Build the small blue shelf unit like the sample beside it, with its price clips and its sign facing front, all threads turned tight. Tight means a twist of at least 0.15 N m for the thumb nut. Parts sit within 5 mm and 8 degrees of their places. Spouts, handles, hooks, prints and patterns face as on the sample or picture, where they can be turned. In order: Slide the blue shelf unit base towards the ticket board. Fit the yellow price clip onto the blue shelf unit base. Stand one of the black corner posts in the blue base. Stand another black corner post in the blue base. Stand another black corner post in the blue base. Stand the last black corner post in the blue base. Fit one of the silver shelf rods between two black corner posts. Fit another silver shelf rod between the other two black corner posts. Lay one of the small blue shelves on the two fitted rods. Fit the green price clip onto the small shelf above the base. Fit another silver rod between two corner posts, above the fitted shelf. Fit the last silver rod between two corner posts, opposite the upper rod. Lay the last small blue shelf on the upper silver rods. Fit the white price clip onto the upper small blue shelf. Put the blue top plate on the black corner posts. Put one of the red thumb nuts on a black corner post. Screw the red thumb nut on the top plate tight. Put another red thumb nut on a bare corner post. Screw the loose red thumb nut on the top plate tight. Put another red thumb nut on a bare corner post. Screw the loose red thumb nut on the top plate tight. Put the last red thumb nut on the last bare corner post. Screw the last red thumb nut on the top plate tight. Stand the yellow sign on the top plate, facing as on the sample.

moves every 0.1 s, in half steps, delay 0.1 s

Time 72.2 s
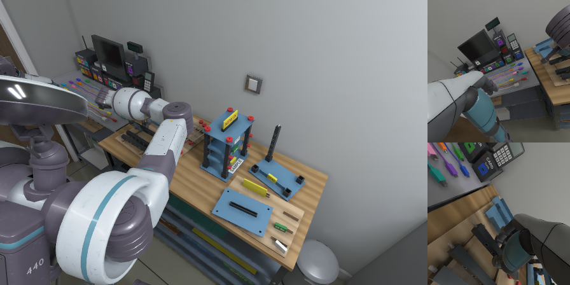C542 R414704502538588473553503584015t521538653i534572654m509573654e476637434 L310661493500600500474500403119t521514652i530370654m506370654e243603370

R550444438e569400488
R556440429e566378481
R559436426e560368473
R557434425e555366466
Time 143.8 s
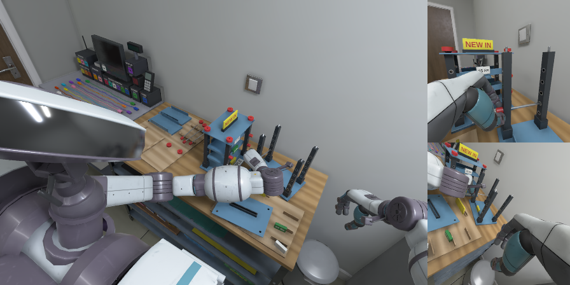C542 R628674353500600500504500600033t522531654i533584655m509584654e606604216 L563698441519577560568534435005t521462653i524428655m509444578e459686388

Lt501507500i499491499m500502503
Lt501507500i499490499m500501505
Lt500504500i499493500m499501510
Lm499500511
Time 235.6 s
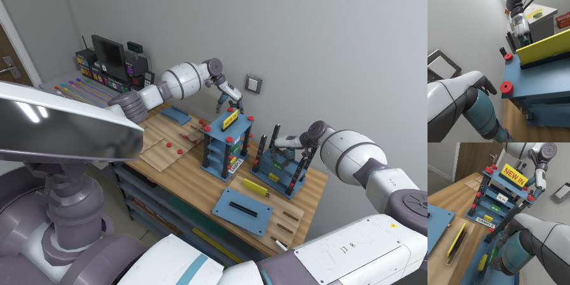C542 R589687430502600500430501572013t521533653i523579654m509554592e609600306 L534671502500600500401500514073t521505653i521378655m509446593e429626434

R502530499i499508502
Ri499509502
Rt500497501
Rt500496501i498510502
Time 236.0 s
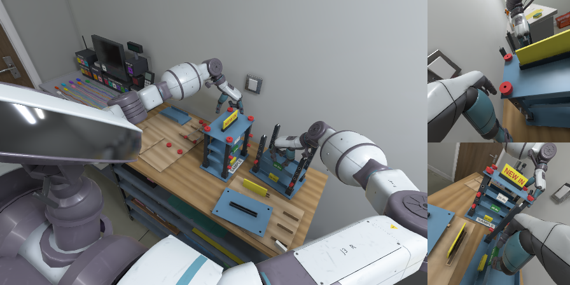C542 R589687430502600501430501572013t521534653i523580654m509554592e609600306 L534671502500600500401500514073t521505653i521378655m509446593e429626433

R502526500i498511502
R502516500
Rt500495501i498512503
R502514500i499505501
Ri501495499
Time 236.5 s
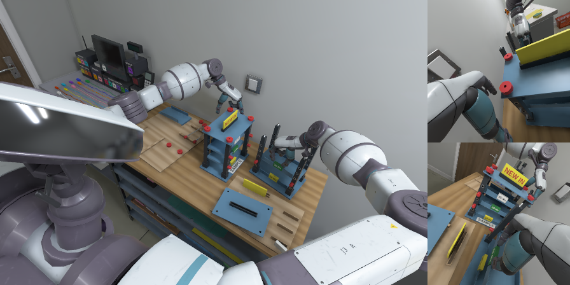C542 R589687430502600500430501572019t521533653i522590656m509554592e609600306 L534671502500600500401500514073t521505653i521378655m509446593e429626434

R502514499t500495500i501492498
R502502500500500500500 L502502500
hold
Rt501497501i500499500
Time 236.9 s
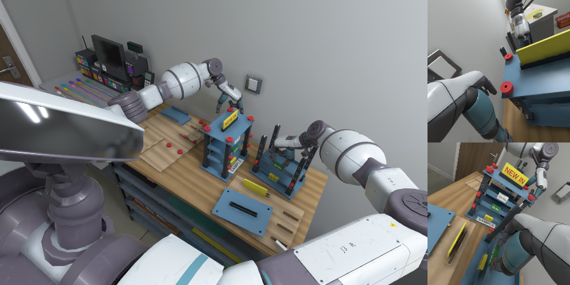C542 R589687430503600499430502572018t521531653i523585655m509554592e609600307 L534671502500600500401500514073t521505653i521378655m509446593e429626434

hold
Rt500499501
Rt500500501
hold
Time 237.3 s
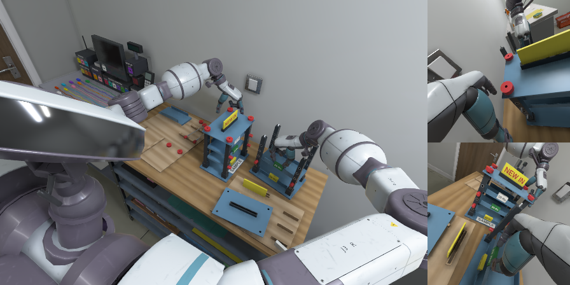C542 R589687430503600500430502572019t522530654i523584655m509554592e609600306 L534671502500600500401500514073t521505653i521378655m509446593e429626434

R503496503t500501500 L500496502t500498500i500502500
R509472506 L496470507502502499500t500494500i500506500
R520442513500502500500t500501499 L491438510507506498500t500491500i500508500
R537422517500504500500t500501499e495468503 L485412513509508496500t500489500i500510500
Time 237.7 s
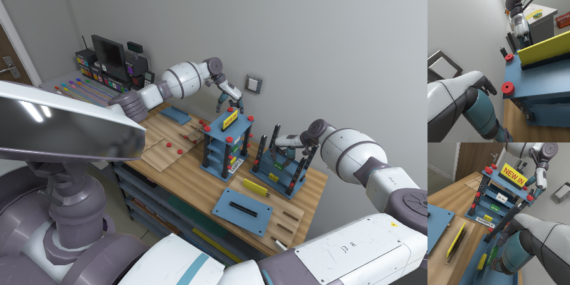C542 R590685430502600499430502571018t522531654i523584655m509554592e609599306 L534668503500600501401500514070t521503653i521381655m509446593e429625434

R551424510500508500500e497468503 L476406513511508496500t500489500i500510500
R567436487500512502500t500501500e506474477 L470404513514510495500t500489500i500511500
R577454461500514502500e514482450 L461414509515514495500t500489500i500511500
R583468444502516500500e520488435 L443434499520518493500t500490500i500511500
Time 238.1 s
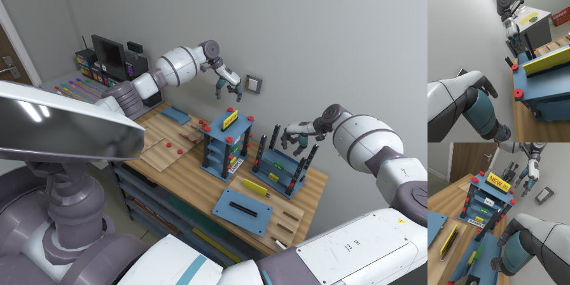C542 R600669432502600499434502575017t522532653i523584655m509554592e609593305 L530649506504599509402502521050t521490653i521393655m509446593e424617436

R579474435500518500500e519490430 L427466489523520491500t500490500i501511500
R576480430500518502500e517494428 L416514482523520491500t500491500i501511500
R574478431500518500500e514494425 L415550476520520493500t500491500i501511500
R576486430500518500500e512498431 L426580472516516494500t500491500i501511500
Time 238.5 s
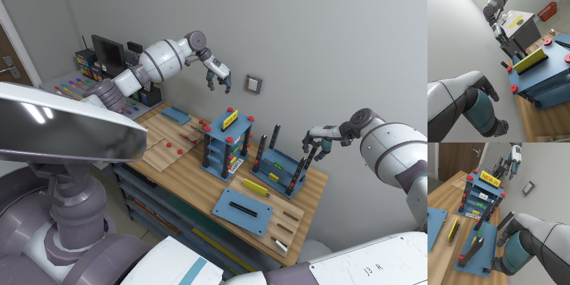C542 R618662418501600500444500583016t522532653i523584655m509554592e613591290 L516640505512596525406502534031t521478653i522407655m509446593e404619437

R577488428500518500500e509496428 L439588471512514493500t500491500i501507500
R578492424500518502500e508502432 L450596469510512494500t500490500i500505500
R576492424500518502500e506504433 L454596470509508496500t500497500i500504500
R572496423500518502500e502506431 L460596470507506498500t500496500
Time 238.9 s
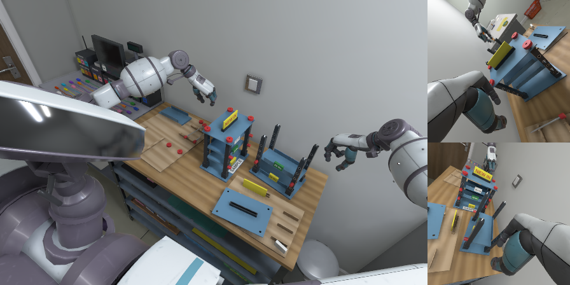C542 R634659403501600500456500590016t522532653i523584655m509554592e615590274 L502657499519592535410502544016t521468653i523417655m509446593e382632433

R568500422500518500500e501504434 L461596472505506497500t501497499i501505499
R565508417500518500500 L463600473505506497500t501486496i502514496m500500497
R557518415500516500500 L466600471505506497500t500499500i500501500m500499500e451536472
R543536414500516500500 L470600472504506499500t500494499i501505499m500500498e457532473
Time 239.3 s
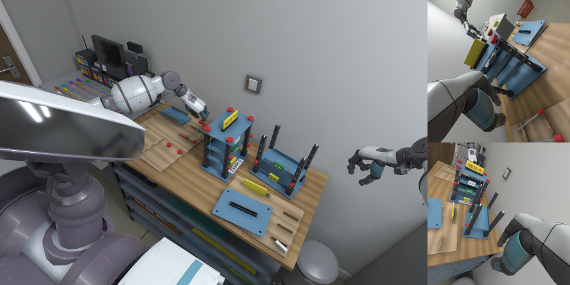C542 R649659386500600501469499595016t522532653i523584655m509554592e616592260 L494678493522589539412501548006t522462652i524424654m509446592e369642426

R528546418500514500500 L473594477504506499500t499506502i499492502m500500502e463532473
R507554436498510501500 L480584481504504499500e475530477
R491548459 L486564488502502499500
R492528482500502500500 L493536496
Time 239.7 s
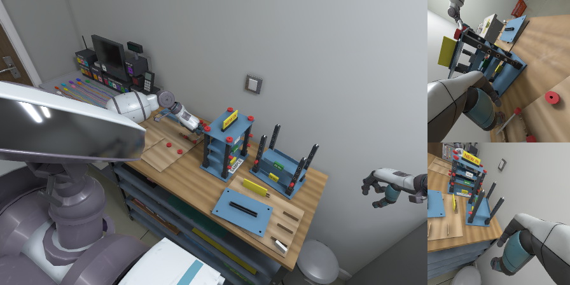C542 R655668369499600501478499598016t522532653i523584655m509554592e615597245 L489697488525588541414500551007t521461653i524423654m509446592e362648421

R497510497
L500500502
hold
hold
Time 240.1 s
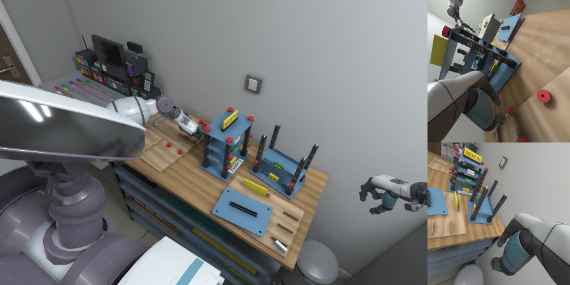C542 R654672367499600501479499598016t522532653i523584655m509554592e614598242 L487702488525587542414500552010t521463653i524421655m509446593e361650420

hold
R500500500
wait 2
L500522500
L500544500
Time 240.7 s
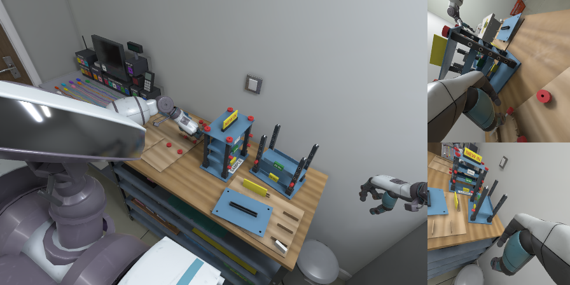C542 R654672366499600501479499598016t522532653i523584655m509554592e614598242 L488702488525587542414500552010t521463653i524421655m509446593e361650420

L500550498
L502538500
L500522500
hold
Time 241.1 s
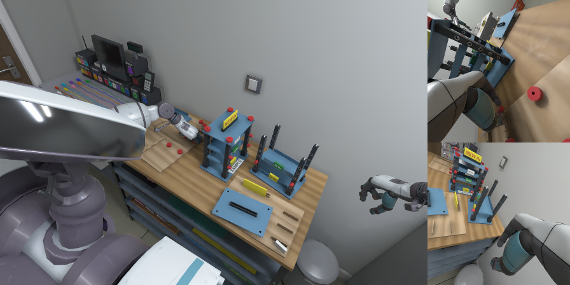C542 R654672367499600501479499598016t522532653i523584655m509554592e614598242 L488711488525587541414500552010t521463653i524421655m509446593e362654419

hold
hold
hold
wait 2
Lt500496500i500502500
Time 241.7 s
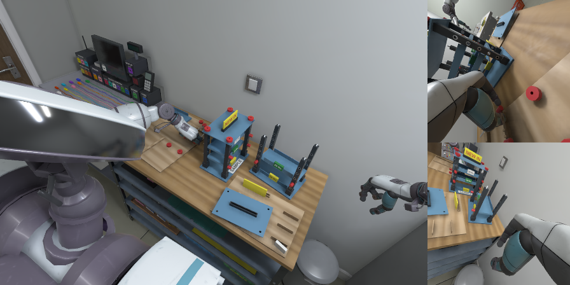C542 R654672366499600501479499598016t522532653i523584655m509554592e614598242 L487712488525587541414500552010t521463653i524421655m509446593e362654418

Lt500495500i500504500
Lt500495500
Lt500495500i500504500
Lt500495500i500504500
Lt500498499i500501499
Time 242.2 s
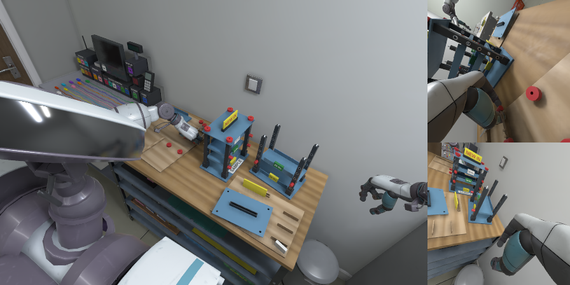C542 R654672366499600501479499598016t522532653i523584655m509554592e614598242 L487711488525587542414500552004t521459654i524424655m509446593e362654418

L502502500t501494498i501505498m500500498
Lt501489496i502510497m500501496
Lt501485495i502513496
Lm500500496
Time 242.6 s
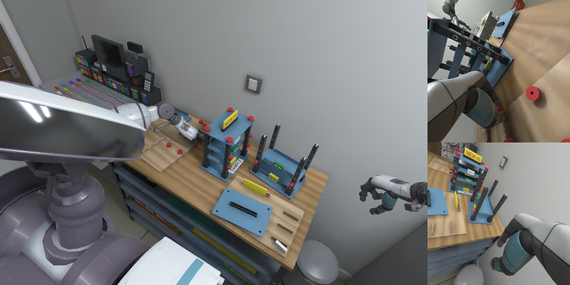C542 R654672366499600501479499598016t522532653i523584655m509554592e614598242 L487711488525587542414500551003t522459653i524426654m509446591e362654418

L502496499500500500500m500500496
L502486499m500500496
L500470500m500500496
L500458500m500500496
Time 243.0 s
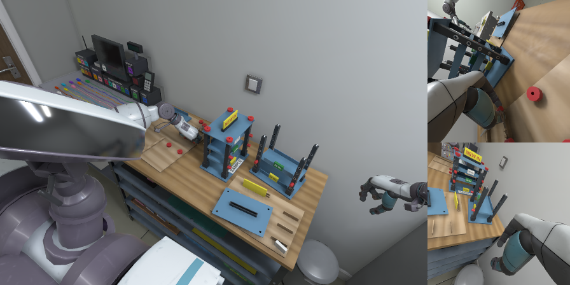C542 R654672367499600501479499598016t522532653i523584655m509554592e614598242 L488711488525587542414500551000t522458653i524428654m509446586e362654419

R500500498 L500464500
Lm500500496
hold
hold
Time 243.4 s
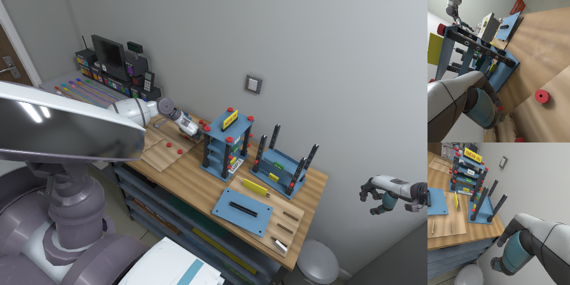C542 R654672366499600501479499598016t522532653i523584655m509554592e614598242 L488704488525587542414500551000t521457653i524427654m509446582e361652419

Lt502487496m500499498
hold
hold
hold
hold
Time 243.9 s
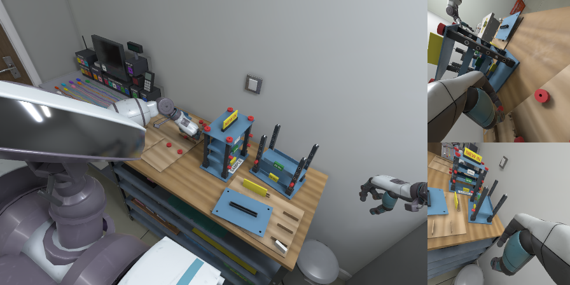C542 R654672366499600501479499598016t522532653i523584655m509554592e614598242 L488704488525587542414500551001t521457653i524427654m509445579e361652419

L500488500t503481494i503515495m500499500e497488503
L500478500t503480493i503517494
L500480500
hold
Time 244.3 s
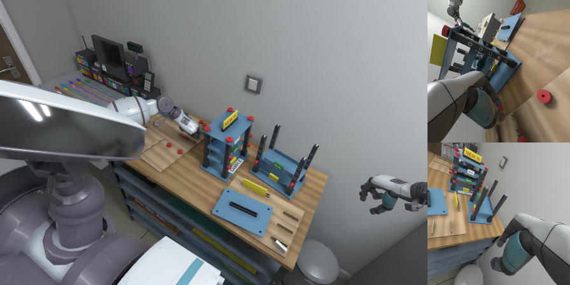C542 R654672366499600501479499598016t522532653i523584655m509554592e614598242 L488701488525587542414500551000t521456653i525427654m509444579e361650420

hold
hold
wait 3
L504468491
L510436482
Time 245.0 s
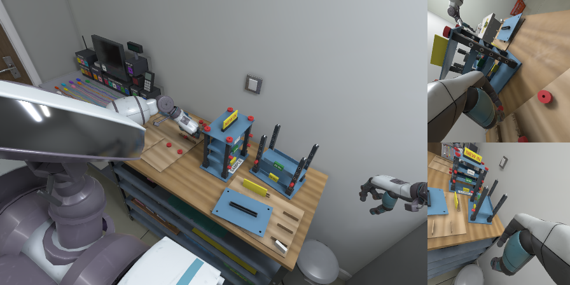C542 R654672366499600501479499598016t522532653i523584655m509554592e614598242 L488701488525587542414500551000t521456652i525427654m509444579e361650420

L514410475
L516406469
L518400467e498460516
L518400467
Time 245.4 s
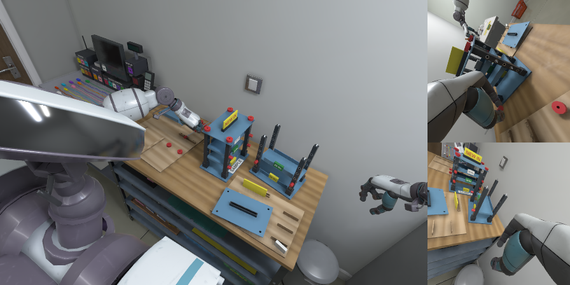C542 R654672366499600501479499598016t522532653i523584655m509554592e614598242 L490684483525587542414500551000t521456652i525427654m509444579e360644422

L519402465500500502500
L521402464
L522404460502502500500
L523404456e517462516
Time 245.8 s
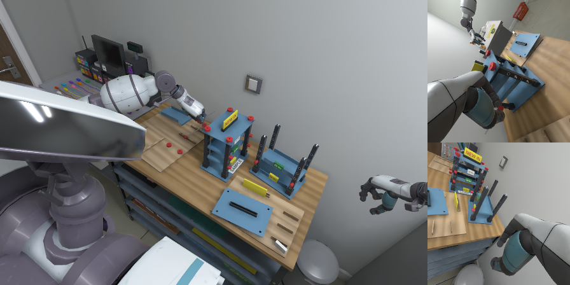C542 R654672366499600501479499598016t522532653i523584655m509554592e614598242 L494663475524587542414499551000t521456652i525427654m509444579e361637425

L525406455501502502500
L528410451501502502500
L532416444501504502500
L535418440503504503500t504481494
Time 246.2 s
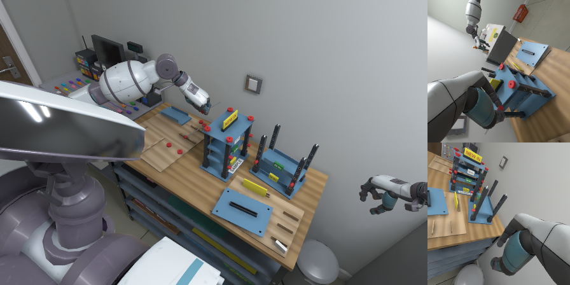C542 R654672366499600501479499598016t522532653i523584655m509554592e614598242 L500643465524587543415497553000t521456652i525427654m509444579e365629429

L537428433503504503500
L541440423505506505500e545466519
L545458416507508506500e551468518
L551474409507508506500e558476516
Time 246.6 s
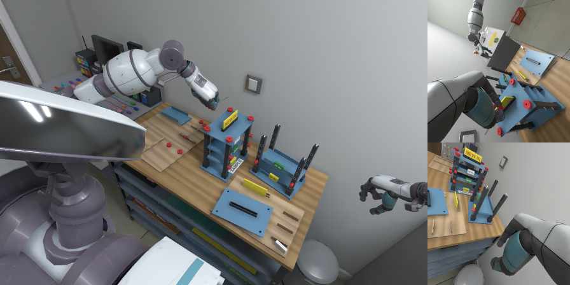C542 R654672366499600501479499598016t522532653i523584655m509554592e614598242 L507628451523586545417494555000t522456653i525427654m509444579e374622433

L551500407506508508500e560488514
L548518411508510508500
L545546416508510508500
L540560425509510506500
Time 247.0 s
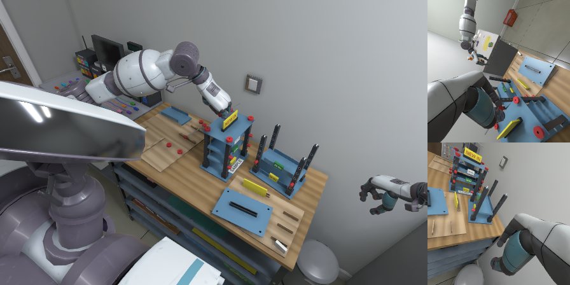C542 R654672366499600501479499598016t522532653i523584655m509554592e614598242 L518627431521585549421485560000t522456653i525427654m509444579e387619436

L534576436507510506500
L528586445507508506500
L521592454507508506500
L520596458505508505500e522540493
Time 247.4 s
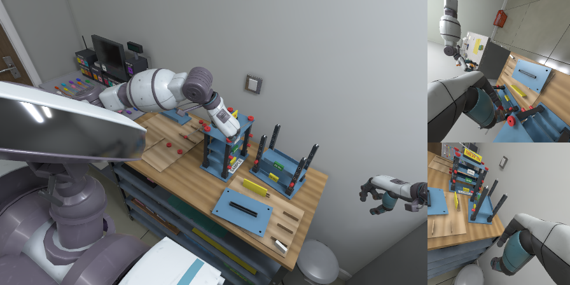C542 R654672366499600501479499598016t522532653i523584655m509554592e614598242 L526642418520583552426478563000t522456653i525427654m509444579e396625436

L520600461505508505500e519540490
L519600463505506503500e521544489
L523598471507506504500
L528596478505506505500
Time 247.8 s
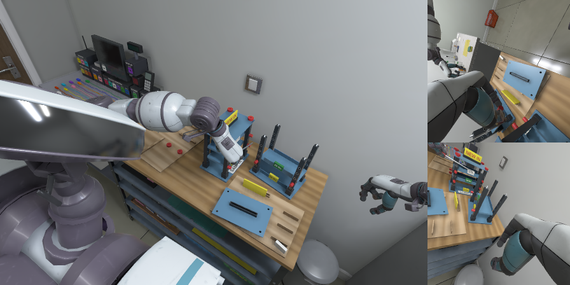C542 R654672366499600501479499598016t522532653i523584655m509554592e614598242 L530663409520581555430472566000t522456653i525427654m509444579e401634434

L534574496503506503500
L532552512504504501500
L520526511
L507508506
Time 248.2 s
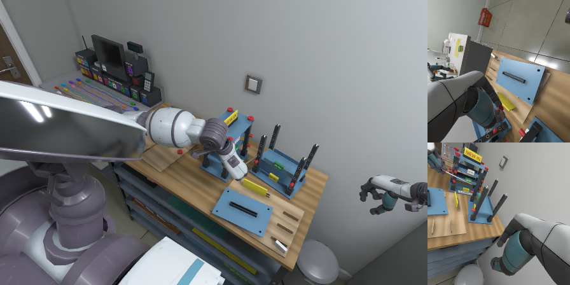C542 R654672366499600501479499598016t522532653i523584655m509554592e614598242 L537680408519580557434468567000t522456653i525427654m509444579e408642432

hold
hold
hold
hold
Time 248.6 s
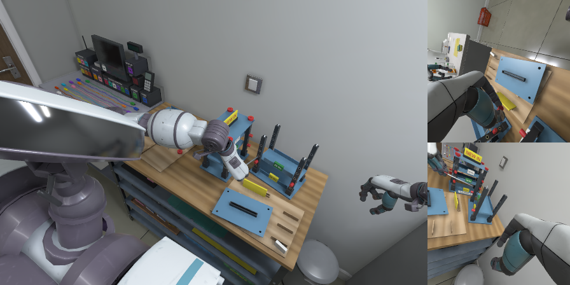C542 R654672366499600501479499598016t522532653i523584655m509554592e614598242 L538681409520580557434468567000t522456653i525427654m509444579e408643432

hold
L501500502505498497500
L505498505510496492500
L507498504511496490500
L505498503509496490500
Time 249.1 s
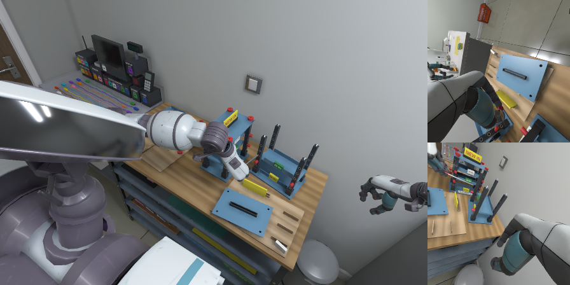C542 R654672366499600501479499598016t522532653i523584655m509554592e614598242 L539680410521576561431467565000t522456653i525427654m509444579e408643432

L503500503506498493500
hold
hold
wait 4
L504500507
